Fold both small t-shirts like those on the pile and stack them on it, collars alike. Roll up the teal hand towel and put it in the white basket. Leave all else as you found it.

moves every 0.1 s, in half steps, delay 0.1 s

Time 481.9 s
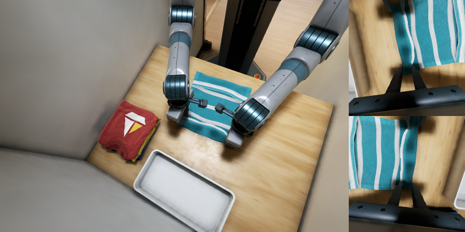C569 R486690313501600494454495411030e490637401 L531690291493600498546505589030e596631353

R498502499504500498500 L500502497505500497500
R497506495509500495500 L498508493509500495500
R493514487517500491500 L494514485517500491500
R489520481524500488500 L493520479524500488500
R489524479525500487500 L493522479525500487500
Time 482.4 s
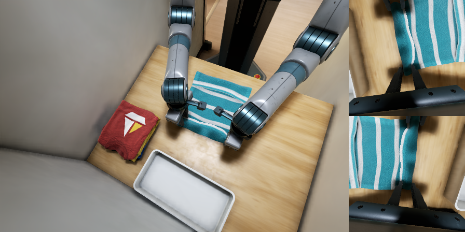C569 R485691312503600498454499411030e489636398 L531691290495600502546501589030e593629350

R492524484523500487500 L496524482524500488500
R496524492517500491500 L497524490517500491500
R498524499513500493500 L500524497512500494500
R500524503 L502524501508500496500
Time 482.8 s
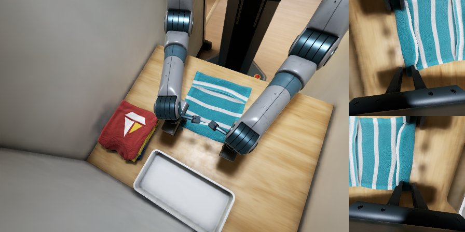C569 R484695309510599511455514412030e487630387 L530695287502599515545486588030e585620341

R500524503505500497500 L502524504505500497500
R502522501 L502522501504500498500
R500518500503500500496 L502518501501500498496
R502510501 L503510502
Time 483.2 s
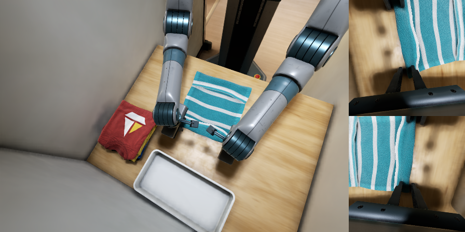C569 R484699309512598515455518413030e487628384 L530699287504598519545482587030e581617338

R502506504500500500495 L503506505500500500495
R503506505 L503504505
R502504507500500500495 L505502507500500500496
R504504508
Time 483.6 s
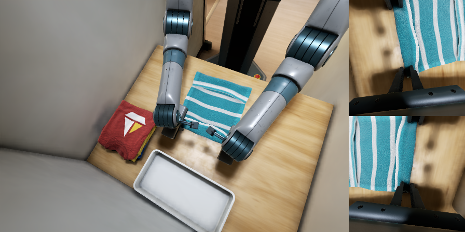C569 R483700309512598515455519413021e487628383 L530700287504598519545481587021e581616338

R505504509500500500495 L507502508500500500495
R505504509 L505504509
R504506511500500500495 L505504509500500500496
R504504511 L505504509
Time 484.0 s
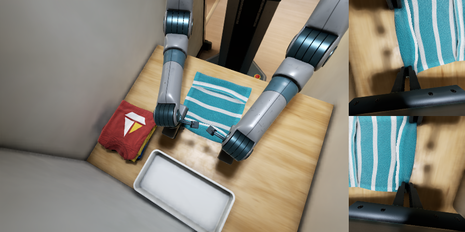C569 R484700310512598515455519413014e487628384 L530700287504598519545481587013e581617338

R504506511500500500497 L505504509500500500497
R504506511 L507504511
R503508512
L507506511
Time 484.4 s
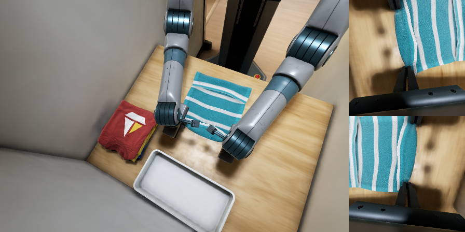C569 R485700310512598515455519413007e487629385 L530700288504598519545481587007e582618339

R503508512
hold
L507504508
hold
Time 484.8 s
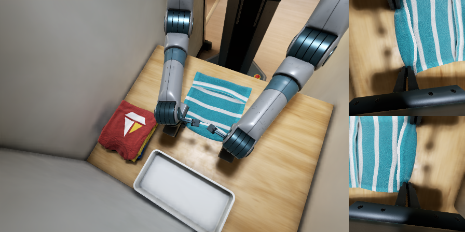C569 R485700311512598515455518413006e487629386 L531700289504598519545481587007e582618340

hold
hold
R498506503499500502500 L501504498499500502500
R492504497498500503500 L497502490496500502500
R487502487493500505500 L492500478492500504500
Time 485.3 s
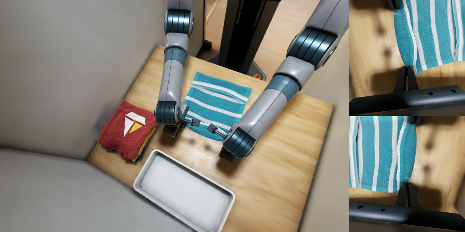C569 R485700311512598515455518413006e487629386 L531700289504598519545481587007e583619340

R480498477489500507500 L487496467488500506500
R478494473485500509500e500502503 L487492465484500508500
R480490477483500509500e503508512 L489490469483500509500
R486486489481500511500 L498486480480500510500
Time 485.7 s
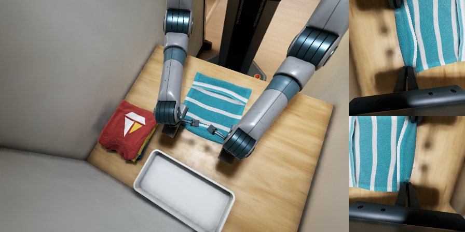C569 R483700308509599511455514412006e487629385 L529700285502599515546486588006e583618339

R494482501479500511500 L503480492479500511490
R500476510477500513500 L509476505479500511500
R504474518477500513490 L513472513476500512500
R507470521476500512500 L514470518476500512500
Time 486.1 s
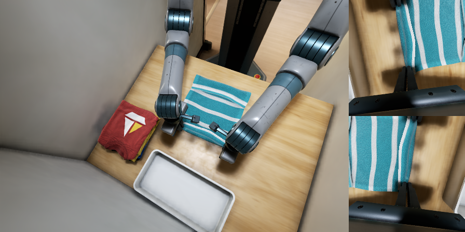C569 R481698307504600500454502411006e488633392 L528697283496600504546498589004e588623343

R508470522475500513500 L515470520475500513500
R510470526472500516500 L516470522470500515500
R512470527468500518500 L516470525466498517500
R514470531464500520500 L519470530464498517500
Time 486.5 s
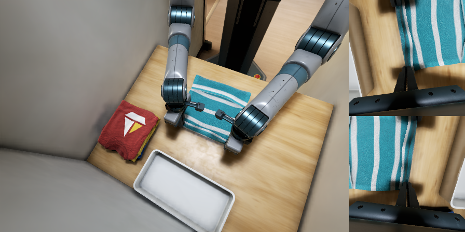C569 R482693309498599487455487412004e489638403 L530693285489599492546512588004e597631352

R513470533464500520500 L519468530462500519500e569546587
R512474530468500518500 L519472528466500517500e561536578
R510478523473500515500 L516478522472500513500
R506486515 L510486513
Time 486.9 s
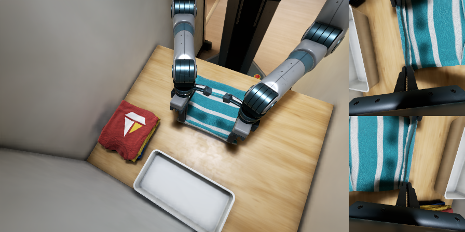C569 R485689314489594469457467416004e492642418 L532689290480594474543532584004e607638365

hold
hold
hold
hold
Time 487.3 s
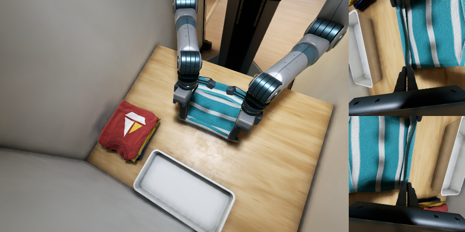C569 R486687315485592463458460418004e493643424 L533687291477592467542540581004e611640370

hold
hold
R499500504493502505500 L504498501492500504500
R499502504484502510500 L504500501484500508500
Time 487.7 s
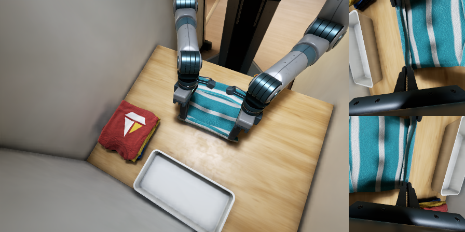C569 R486687315485591462458460418004e493643424 L533687291477591467542540581004e611640370

R501504506473500515500 L505502504472500513500
R502504507464500520500 L506504505464500517500
R503504510458500521500 L507504508457500522500
R503504510457500522500 L507504508456500524500
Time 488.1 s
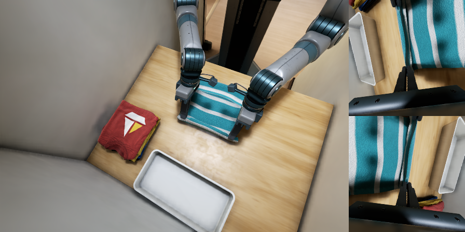C569 R486688316480586453461449423004e494644431 L533688292472586458540550577004e616642375

R504506508457500522500e536502587 L507506508457500522500
R504506508460500522500 L507506508458498521500
R505510509467500520500 L505508509465498516500
R504510511473500515500 L507510511473498512500
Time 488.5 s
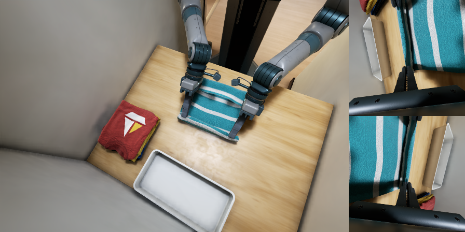C569 R486689317472571436467430437004e498645444 L534689293463572441533570564004e624644387

R504512511 L505510509
R503514510 L505512509489500504500
R504516511 L505514509496500502500
R504516511 L507516511
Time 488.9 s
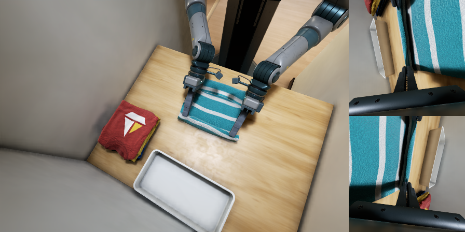C569 R487691318468562429471422445004e502644451 L535690294460562433529578556004e626644395

R506514515502500501500 L509514512
R508512516503500500500 L510512516501500498500
R510510520504500498500 L511510519504500498500
R510510523507502498500 L511510521505500497500
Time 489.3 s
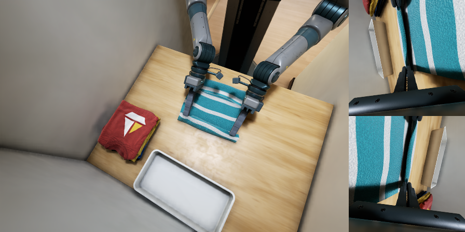C569 R488693320468562429472422444004e503644452 L536693296459562433528578555004e627644397

R510510523508502496500 L511510521508500496500
R511512521511500496500 L513512523509500495500
R508510519511500496500 L512510520511500493500
R508510516509500495500 L510510516511500493500
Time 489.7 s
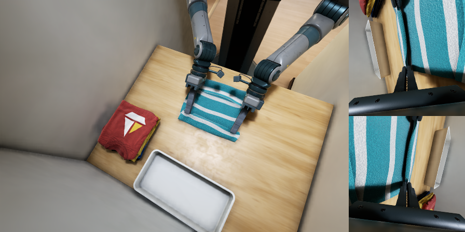C569 R490695323469566431470425442004e504644454 L537695299460565436530576558004e628644397

L507506511
R502502507504500498500
hold
hold
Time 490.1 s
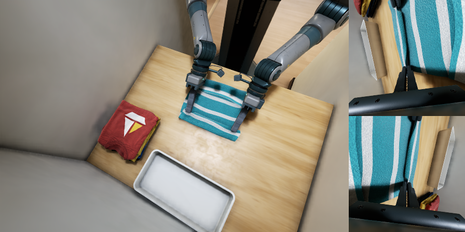C569 R490696325470569434468428439004e503644454 L538696301462569439532572561004e629644397

hold
R498502506504500498500 L499502504504498498500
R497506508507500498510 L498504506505498497510
R495504506507500498505 L496504505505498497504
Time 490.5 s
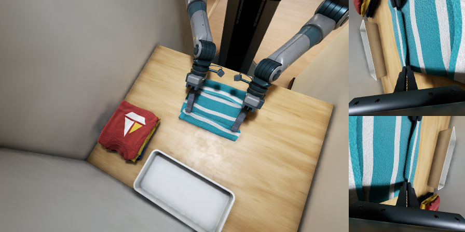C569 R490696325471570435468429438005e503644453 L538696301462570439532571562004e629644396

hold
R498496499501502498506 L497496500503500500493
R500494497501502498507 L498494499
R500494497 L498492499500500500510
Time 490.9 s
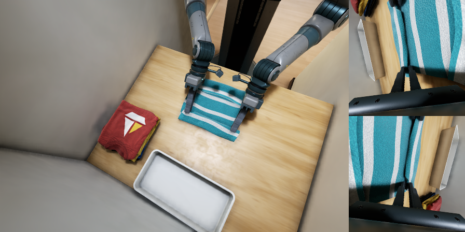C569 R490697325471572437467430436015e501644453 L538697301464572440533570564013e627644396

R498494499 L498492499500500500511
R500490503501500498500 L500490503501500498500
R504484508504500498503 L502486507505500497500
R506480512508500496500 L504480511509500495500
